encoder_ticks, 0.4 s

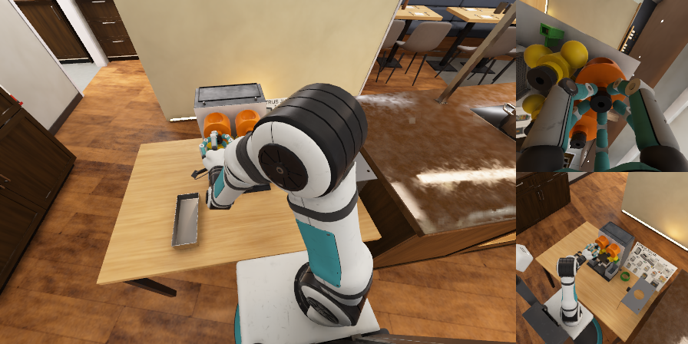R joints -42 17 136 -135 71 -169, 575 245 328, 100 1 0, 1 -49 87, 37, tips 0 -25 146, 25 -8 146, 15 22 146, -16 22 146, -26 -8 147. Torso joints 603. Base. Head -9 52. Camera 16 177 823, 61 -9 -78, -15 -99 0
1565,2246,3598,514,2851,130,37,0,-25,146,25,-8,146,15,22,146,-16,22,146,-26,-8,147,603,0,0,2048,1950,2634

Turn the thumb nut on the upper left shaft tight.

1565,2246,3598,514,2851,130,16,0,-19,144,16,-6,143,10,14,143,-11,15,143,-17,-5,143,603,0,0,2048,1951,2635
